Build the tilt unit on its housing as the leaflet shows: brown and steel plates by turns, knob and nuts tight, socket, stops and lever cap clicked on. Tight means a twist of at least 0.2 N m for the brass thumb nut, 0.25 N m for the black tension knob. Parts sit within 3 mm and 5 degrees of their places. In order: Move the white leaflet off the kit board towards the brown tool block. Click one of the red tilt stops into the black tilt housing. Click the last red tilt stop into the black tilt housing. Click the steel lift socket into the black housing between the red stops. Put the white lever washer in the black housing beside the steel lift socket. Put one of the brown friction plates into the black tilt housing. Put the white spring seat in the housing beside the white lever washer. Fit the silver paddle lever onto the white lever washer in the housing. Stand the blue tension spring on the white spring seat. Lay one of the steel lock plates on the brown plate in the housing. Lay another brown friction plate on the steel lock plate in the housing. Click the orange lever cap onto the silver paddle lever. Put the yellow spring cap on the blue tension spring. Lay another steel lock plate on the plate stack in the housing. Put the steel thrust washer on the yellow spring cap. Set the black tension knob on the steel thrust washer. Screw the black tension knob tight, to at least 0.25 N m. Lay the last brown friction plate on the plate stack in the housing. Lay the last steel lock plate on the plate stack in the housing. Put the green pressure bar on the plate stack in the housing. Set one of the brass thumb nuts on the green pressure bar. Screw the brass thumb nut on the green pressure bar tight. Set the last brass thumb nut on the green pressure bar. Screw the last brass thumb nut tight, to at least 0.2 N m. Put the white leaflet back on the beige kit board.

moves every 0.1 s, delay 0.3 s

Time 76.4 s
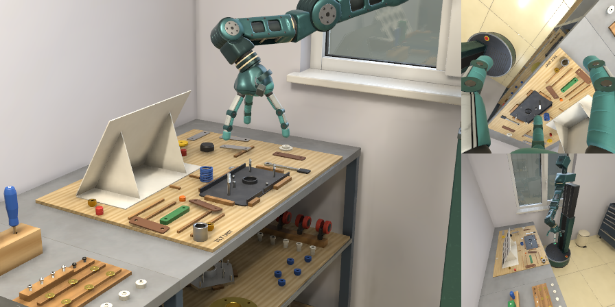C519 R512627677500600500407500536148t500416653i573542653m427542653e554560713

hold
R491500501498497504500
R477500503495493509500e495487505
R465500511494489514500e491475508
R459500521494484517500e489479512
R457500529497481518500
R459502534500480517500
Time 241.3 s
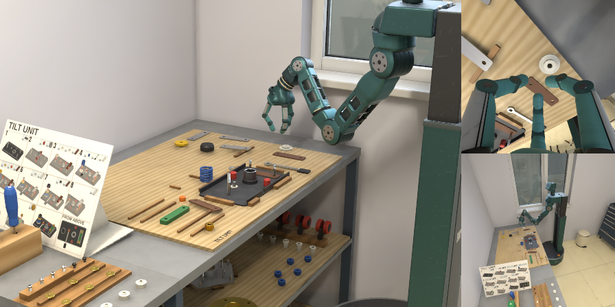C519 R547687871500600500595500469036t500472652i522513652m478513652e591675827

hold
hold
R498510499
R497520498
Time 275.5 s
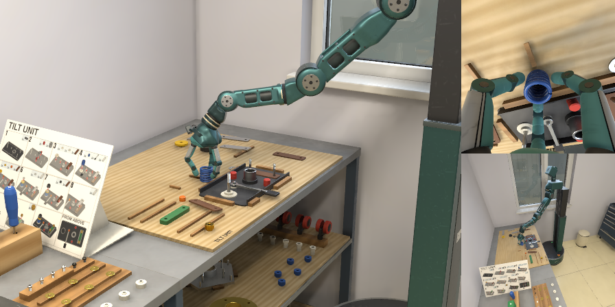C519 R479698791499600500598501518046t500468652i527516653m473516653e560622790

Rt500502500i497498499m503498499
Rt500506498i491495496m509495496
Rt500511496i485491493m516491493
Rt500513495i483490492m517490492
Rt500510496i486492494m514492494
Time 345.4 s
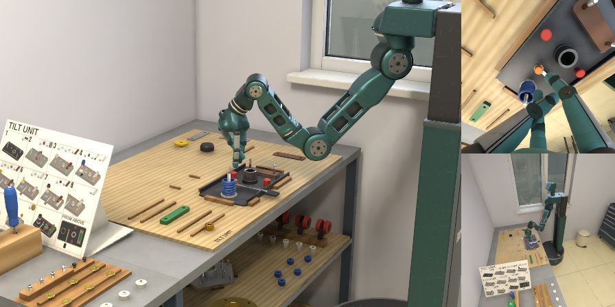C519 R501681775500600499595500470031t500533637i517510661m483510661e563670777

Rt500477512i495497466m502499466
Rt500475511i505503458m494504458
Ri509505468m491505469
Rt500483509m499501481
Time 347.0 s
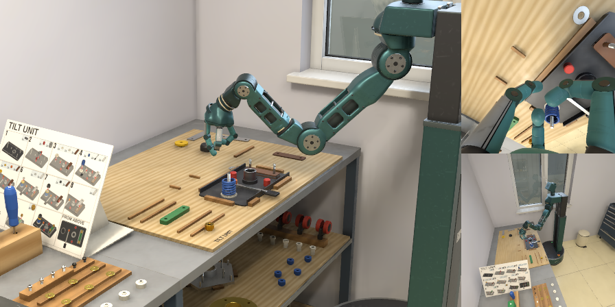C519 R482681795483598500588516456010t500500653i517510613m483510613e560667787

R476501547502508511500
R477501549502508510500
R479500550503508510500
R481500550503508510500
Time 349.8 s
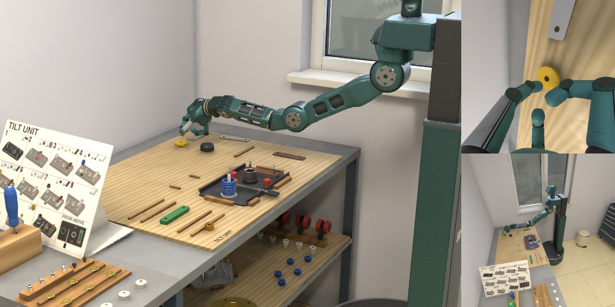C519 R455693879443576532543561433010t500500653i517510613m483510613e554660819

R500510501500501500500
R499519501
R499519500
R500514500
R503508500
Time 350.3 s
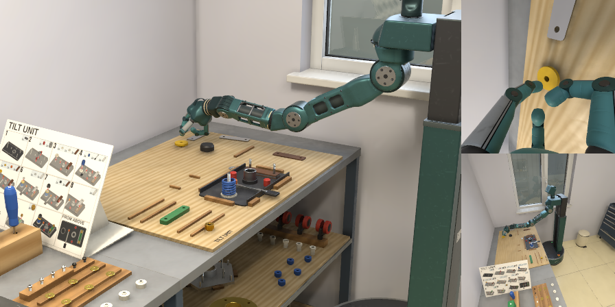C519 R455696879443576532543561433010t500500653i517510613m483510613e554659819

R507503500499500499500
R510502500498501498500
R511502501499501497500t500502499
R513503500499501497500
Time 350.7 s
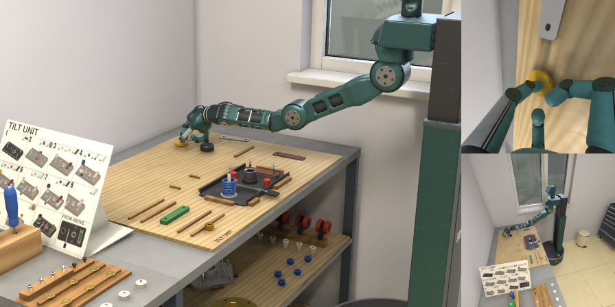C519 R456700879443576532543561433011t500498653i517510613m483510613e555660819

R515504500498501496500t500503499
R519503499497502495500
R524503499497502494500t500504498
R527503499497502494500
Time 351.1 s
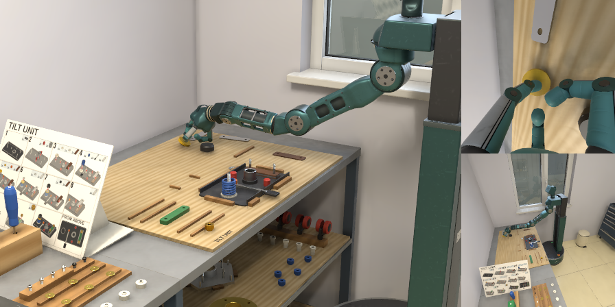C519 R460700879446578531544558431011t500498654i517510613m483510613e558665818

R529503499496502494500t500505497
R530503499496502493500
R531503498496502493500
R530503498496502493500t500504498
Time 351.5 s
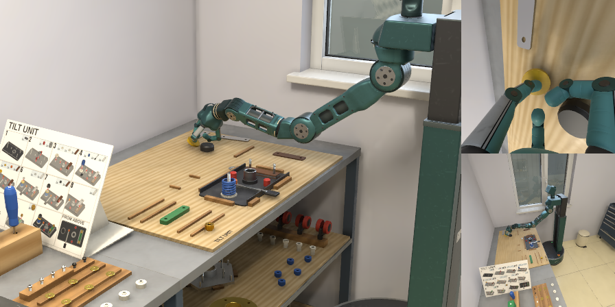C519 R469699879451582530545553428011t500498653i517510613m483510613e563672817

R530503498496502493500t500504498
R530503499496503494500
R530503499497503496500
R531503498498503497500
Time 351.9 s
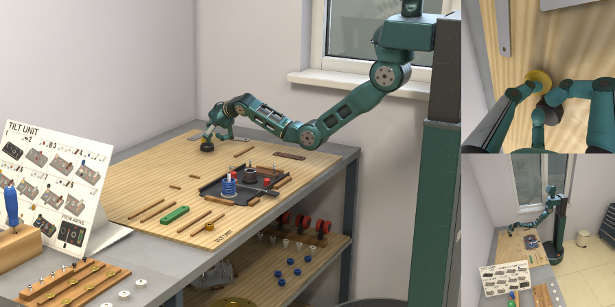C519 R481699878459587527547546424010t500500652i517510613m483510613e568677817

R529503498
R517503499499501498500
R505503499t500502499
Rt500501499
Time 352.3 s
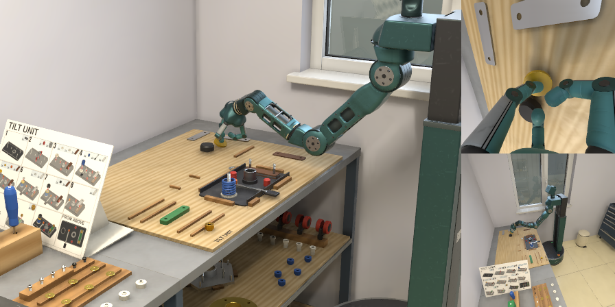C519 R495699878463589526545542421011t500501652i517510613m483510613e574682816

hold
R500503499
hold
R500501499t500501500
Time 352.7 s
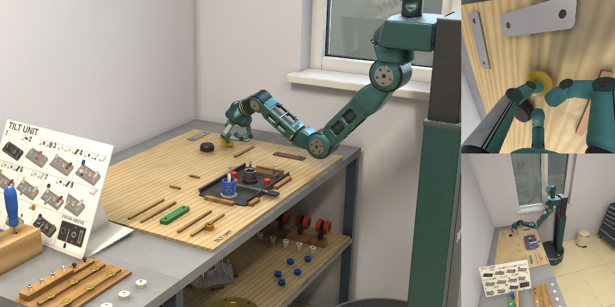C519 R496699878464590526545541421011t500501652i517510613m483510613e575682816

R500493499t500500501
R500483499
R500476500t500499500
R500476500t500499500
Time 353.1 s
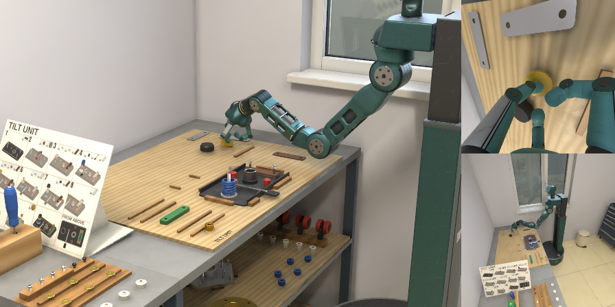C519 R496699878465590526545541420011t500501652i517510613m483510613e574682816

R500484500
hold
hold
hold
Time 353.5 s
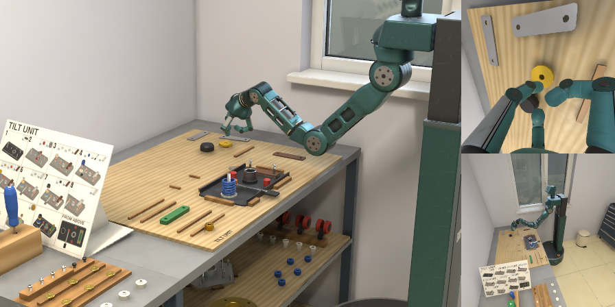C519 R496690878465590526545541421010t500500652i517510613m483510613e572679818

Rt500495502i501500504m499500504
Rt500475507i508505521m492505521
Rt500452508i530517537m471517537
Rt500435501i544525533m456525533
Rt500445494i545526516m455526516
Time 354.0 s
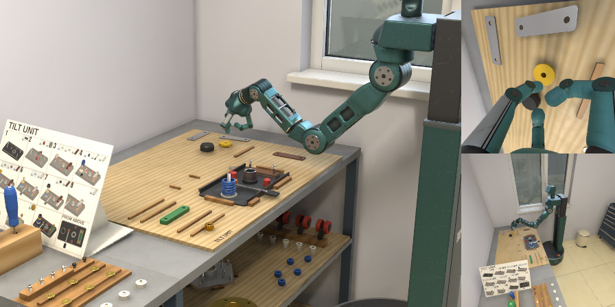C519 R496690877465590526545540421013t500497654i518510616m482510616e572679818

Rt500464492
Ri513507499m487507499
hold
Rt500499499
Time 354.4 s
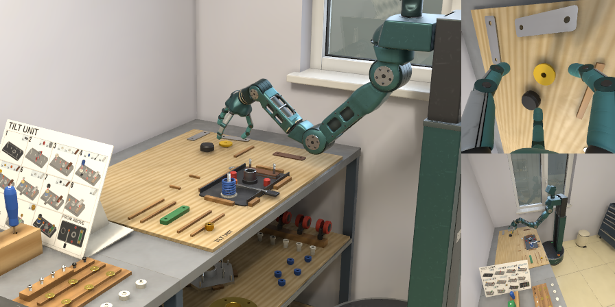C519 R496690878465590526545540421134t500426656i566538654m434538654e572679818

R499500501497501496500t500507500i495497500m505497500
R497500502492501489500t500512500i490494500m510494500
R496500503488501484500t500511499i491495499m509495499
R496500504486502482500t500508499i491495499m509495499
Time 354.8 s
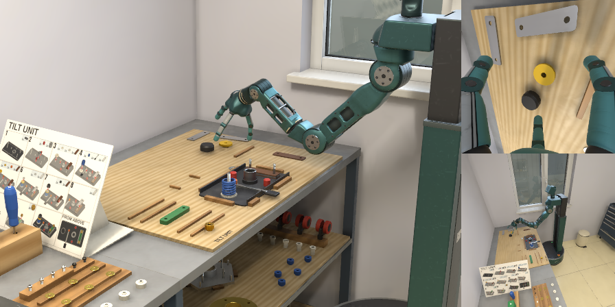C519 R496690878467591525546538420148t500418653i571541653m429541653e571678818

R497500504487502483500t500505500i490495500m509495500
R498501503489502485500t500505500i489494500m510494500
R499502502492501489500t500505500i489494500m510494500
Rt500507500i490494500m510494500
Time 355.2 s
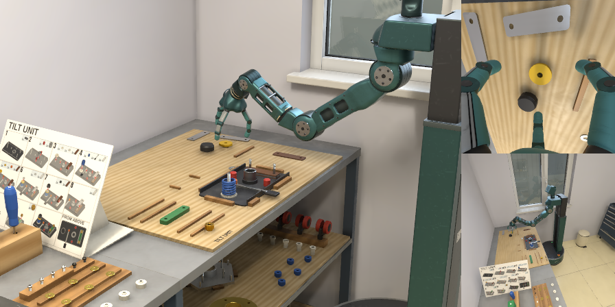C519 R495690879490599507550511414119t500431653i558534652m442534653e560662826

Rt500508500i489494500m510494500
Rt500508500i490494500m510494500
Rt500509500i490494500m510494500
Rt500509500i496498500m509495500
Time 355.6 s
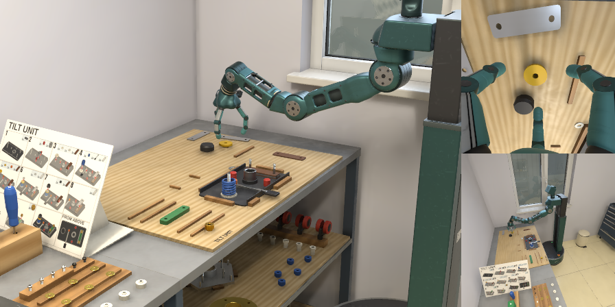C519 R495691879500600500550500413097t500438653i547527652m452527653e556653829

R500500500t500509500i496498500m504497500
Rt500511500i496498500m504498500
Rt500501500i497498500
Rt500510498i485492496m515491496
